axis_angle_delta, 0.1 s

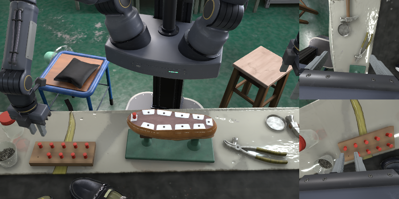R 541 -319 113, 0 0 -100, 0 100 0, 25. L 276 432 256, 0 0 -100, 98 19 0, 110. Base. Camera 1009 159 886, -66 -15 -74, -23 97 0

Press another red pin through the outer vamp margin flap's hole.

right position: 0.4 -1.6 -3.7; rotation: -0.75 -0.65 -0.08 0.3
left position: 0.0 0.0 0.0; rotation: 0.82 0.57 -0.02 0.1
base: 0.0 0.0 0.0
